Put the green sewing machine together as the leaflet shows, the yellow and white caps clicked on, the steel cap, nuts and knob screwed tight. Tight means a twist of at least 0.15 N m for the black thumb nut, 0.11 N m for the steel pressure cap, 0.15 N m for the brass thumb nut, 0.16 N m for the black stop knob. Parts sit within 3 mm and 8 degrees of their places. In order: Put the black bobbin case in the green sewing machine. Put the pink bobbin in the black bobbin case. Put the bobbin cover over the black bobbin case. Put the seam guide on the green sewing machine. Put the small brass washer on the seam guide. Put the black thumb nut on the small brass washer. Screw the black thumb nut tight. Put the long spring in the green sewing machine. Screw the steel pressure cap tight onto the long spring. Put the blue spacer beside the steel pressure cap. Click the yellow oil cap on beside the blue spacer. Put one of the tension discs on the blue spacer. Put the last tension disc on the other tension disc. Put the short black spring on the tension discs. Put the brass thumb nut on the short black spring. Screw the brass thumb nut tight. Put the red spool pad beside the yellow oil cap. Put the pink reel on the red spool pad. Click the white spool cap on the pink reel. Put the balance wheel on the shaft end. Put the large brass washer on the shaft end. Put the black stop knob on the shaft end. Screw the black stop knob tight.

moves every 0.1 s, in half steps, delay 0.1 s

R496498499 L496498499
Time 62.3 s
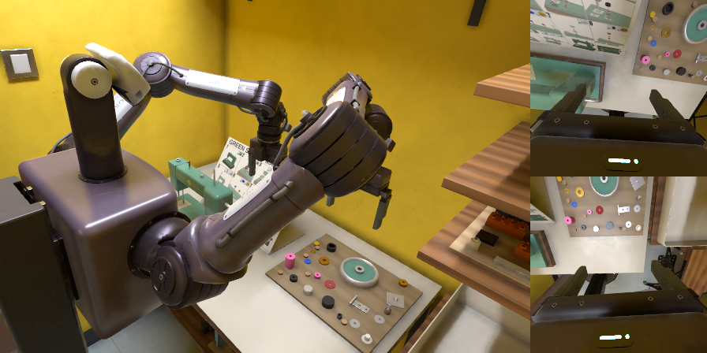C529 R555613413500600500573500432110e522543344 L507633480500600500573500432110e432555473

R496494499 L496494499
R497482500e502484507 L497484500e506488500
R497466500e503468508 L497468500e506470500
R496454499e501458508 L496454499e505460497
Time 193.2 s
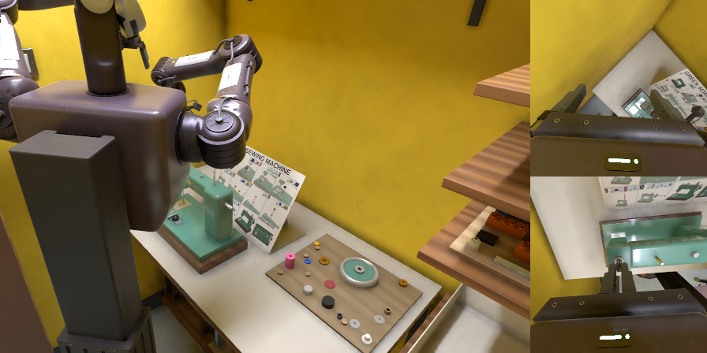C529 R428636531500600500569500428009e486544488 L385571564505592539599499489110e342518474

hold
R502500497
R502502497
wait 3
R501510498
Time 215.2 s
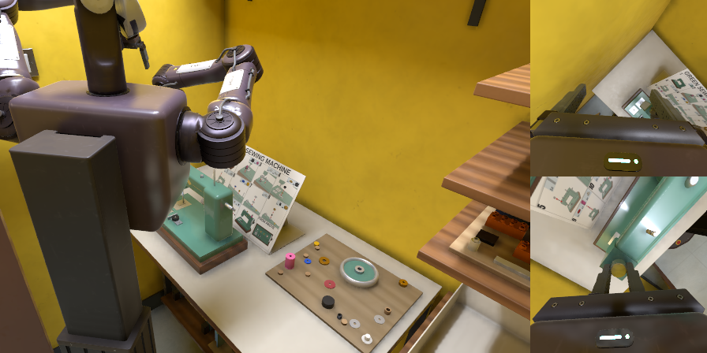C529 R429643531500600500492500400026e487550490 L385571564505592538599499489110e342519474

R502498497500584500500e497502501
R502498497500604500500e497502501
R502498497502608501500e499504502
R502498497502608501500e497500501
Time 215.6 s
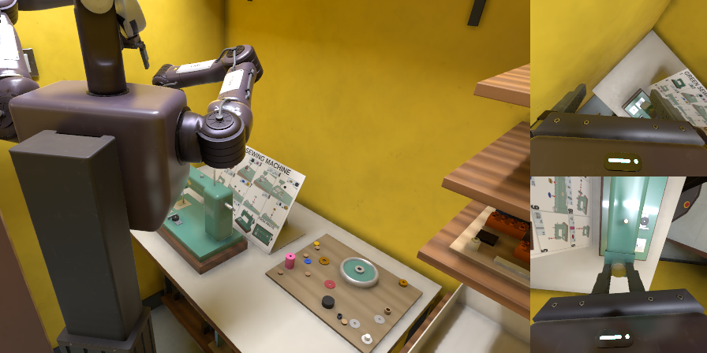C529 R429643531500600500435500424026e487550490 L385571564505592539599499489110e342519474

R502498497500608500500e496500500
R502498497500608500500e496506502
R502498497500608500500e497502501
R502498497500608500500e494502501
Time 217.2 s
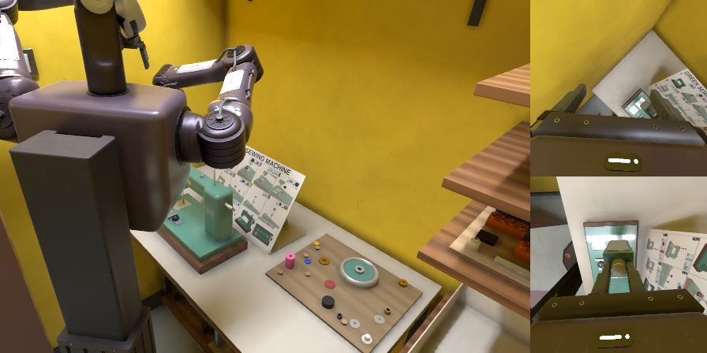C529 R429643531500600500581500558026e487550490 L385571564505592538599499489110e342519474

hold
R502498497500506500500
hold
R502498497500504500500
R502498497500518500500
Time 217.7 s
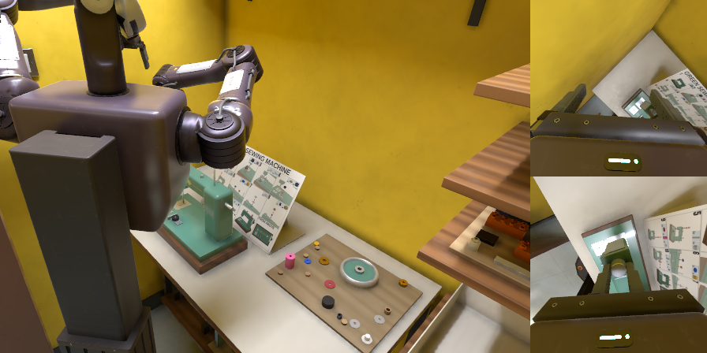C529 R429643531500600500587500549026e487550490 L385571564505592539599499489110e342519474

R502498497500534500500
R501498498502528501500
hold
hold
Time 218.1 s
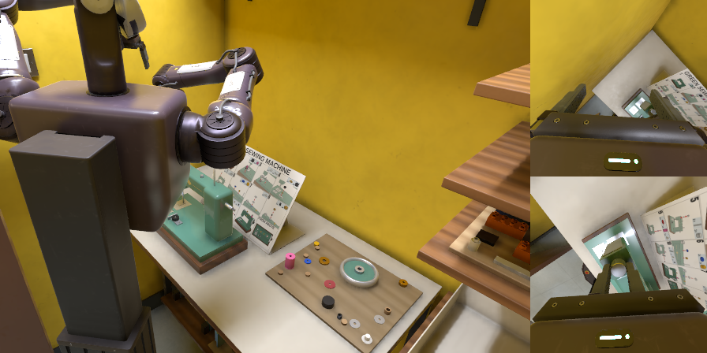C529 R429643531500600500594500533026e488552491 L385571564505592539599499489110e342519474

R502498497500500500510
hold
hold
hold
hold
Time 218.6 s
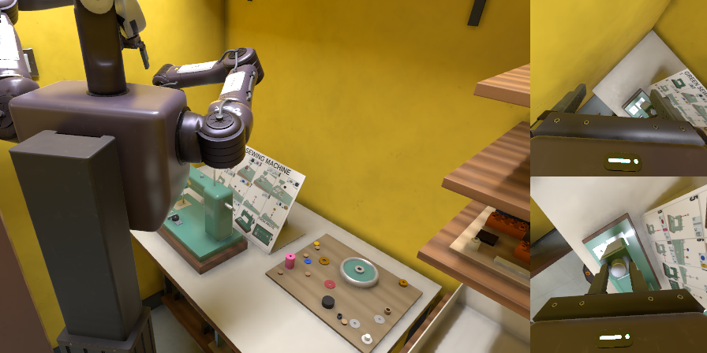C529 R429643531500600500594500533036e488552491 L385571564505592539599499489110e342519474

hold
hold
R502486497
R504470498e494474491
R517460496500494500500e501456484
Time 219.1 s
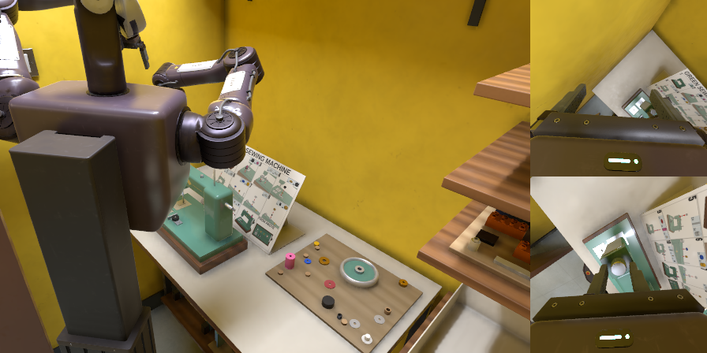C529 R429641531500600500594500533036e488551491 L385571564505592538599499489110e342519474

R534458491500486500500e519460481
R557468489500476500500e542472482
R579484488500466500500e558480480
R584494487499462502500e560484477
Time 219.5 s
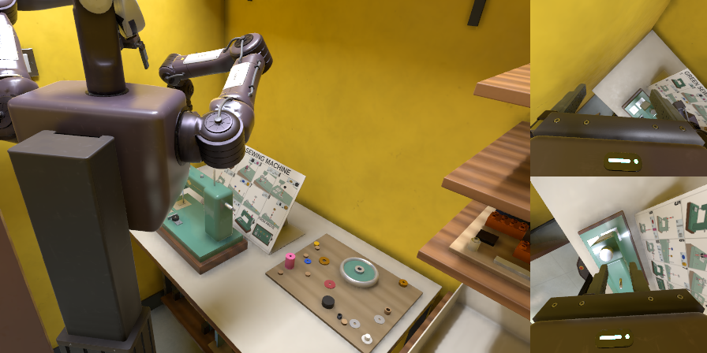C529 R438633530500600500589500546036e493542486 L385571564505592539599499489110e342519474

R583496484497462501500
R581498481500464500500
R578502478501464498500
R577506476500462500500
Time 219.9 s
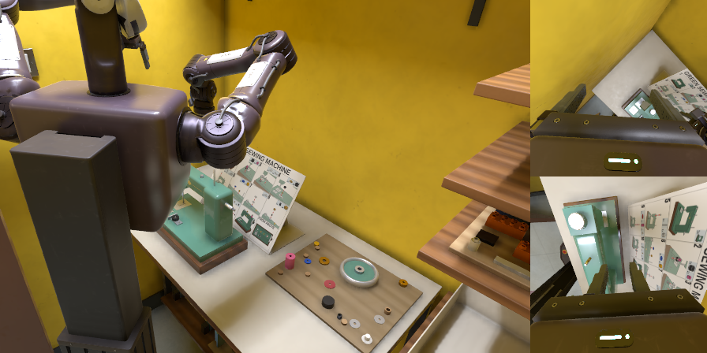C529 R456633527500600500572500570036e508539480 L385571564505592538599499489110e342519474

R577510473500462500500
R577516469498462499500
R575518467498462499500
R573524464501464498500
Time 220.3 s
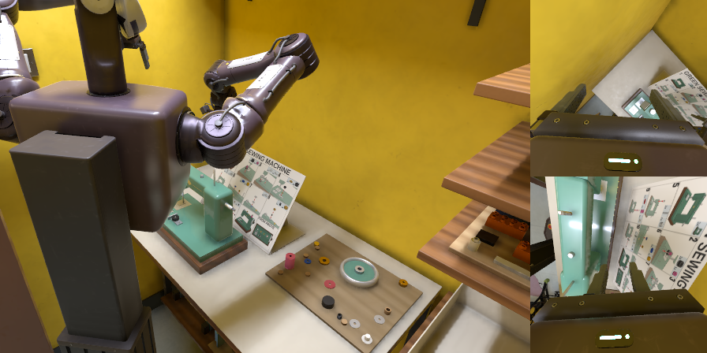C529 R473636521500600499548501587036e521539472 L385571564505592539599499489110e342519474

R571528460501464498500e558522461
R570532454500462500500e558536461
R570538450500462500500e559542457
R568546446500462500500e559552452
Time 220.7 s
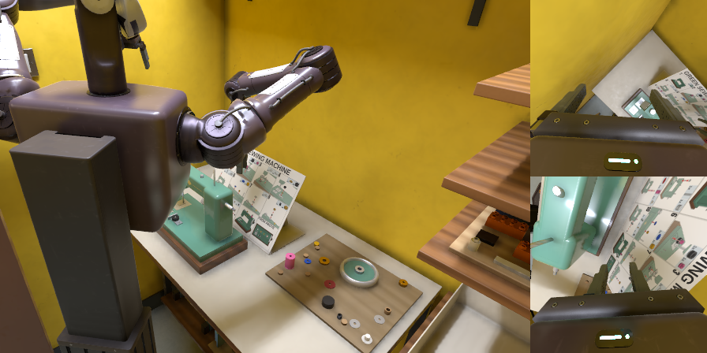C529 R489643512500600500522500598036e534544463 L385571564505592539599499489110e342519474

R565550442500462500500e555556447
R563554438498462499500e551556442
R559556438501464498500e544558438
R555554443501464498500e534554439
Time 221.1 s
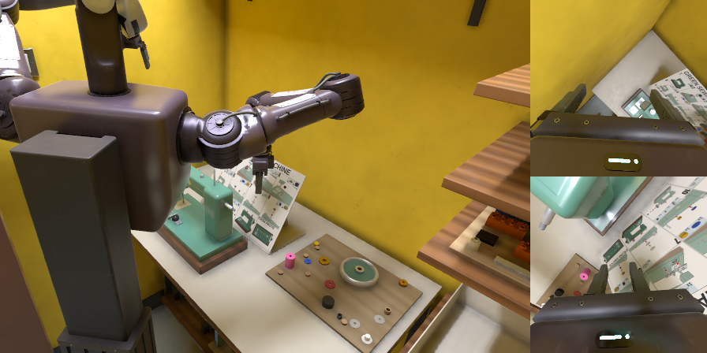C529 R503654500500600500493500600036e547556450 L386571564505592539599499489110e342519474

R553550446500462500500e528558437
R550546451500462500500e522558440
R547544456501462498500e514546445
R544540461501462498500e508532450
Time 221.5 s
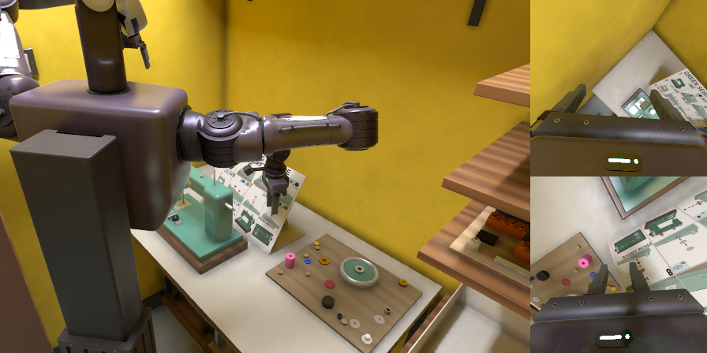C529 R515666488500600500465500594036e554569434 L386571564505592539599500489110e342518474

R540534466500462500500e506524457
R540530471500462500500
R537530472500462500500
R535530475500462500500
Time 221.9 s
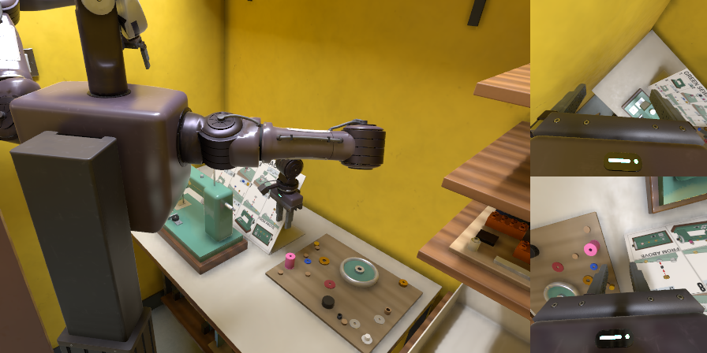C529 R525674481500600500440500580036e556575422 L386571564505592539599500489110e343519474

R533528478501462498500
R531524482501462498500
R531522482500462500500
R529520485500464500500
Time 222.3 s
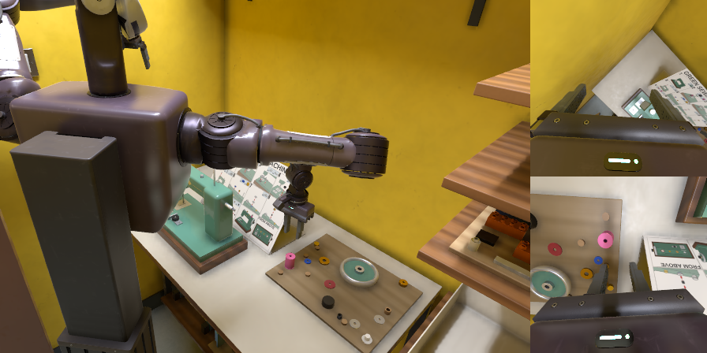C529 R533680477500600500419500559036e556577416 L386571564505592539599500489110e343519474

R529520485500464500500
R528518489500462500500
R526518488500462500500
R525518490501462498500
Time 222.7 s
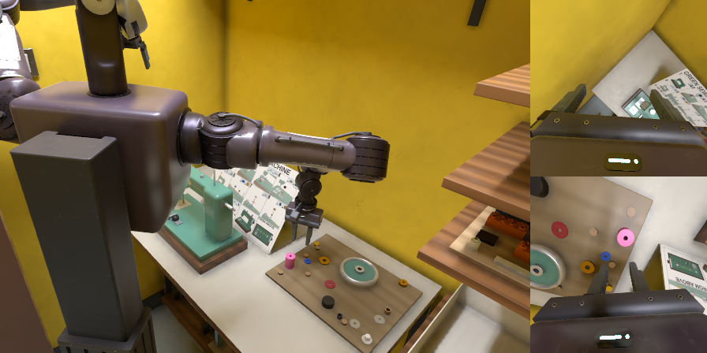C529 R540686474500600500405500530036e556578412 L386571564505592539599500489110e343519474

R524520492501462498500
R524528492500464500500
R521536492500466500500
R516538494500474500500
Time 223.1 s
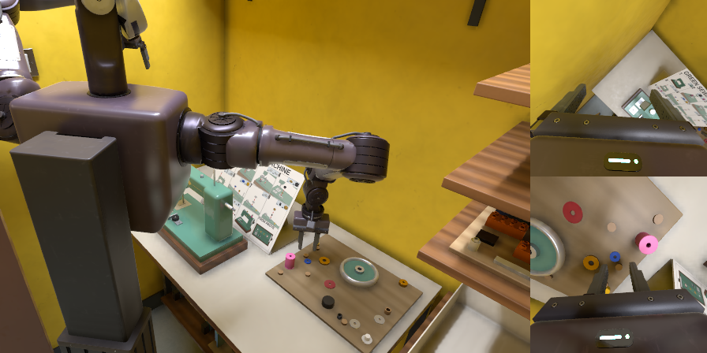C529 R545691473500600500400500506036e556578413 L386571564505592539599500489110e343519474

R507532497500488500500
R501518498500496500500
hold
hold
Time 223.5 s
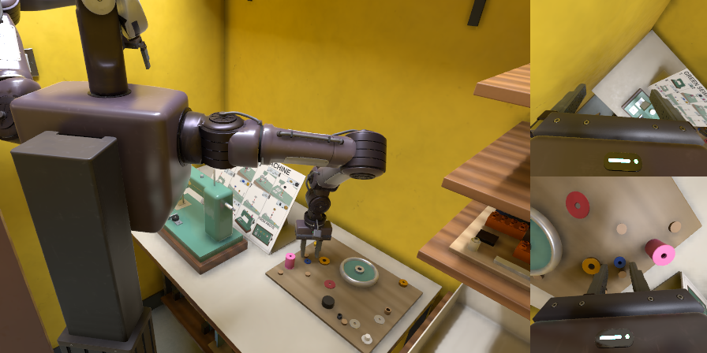C529 R547697473500600499400500497036e556578417 L386571564505592538599500489110e343519474

hold
hold
hold
R496498500
hold
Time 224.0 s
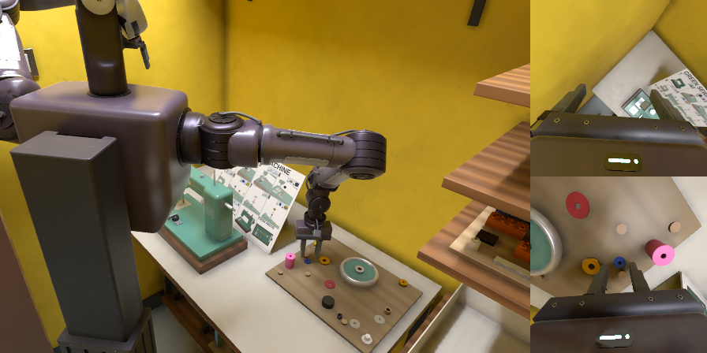C529 R547697473500600500400500497036e556578417 L386571564505592539599500489110e343519474

hold
R497496498
hold
R498502499
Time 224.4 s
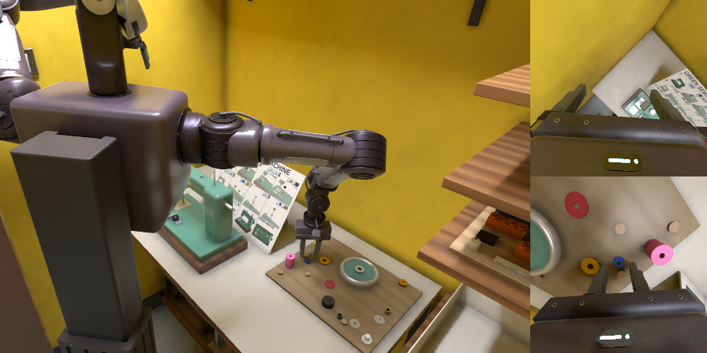C529 R547697473500600500400500497036e556578417 L386571564505592539599500489110e343519474

R498516499
R497526498
R497526498
R498520499
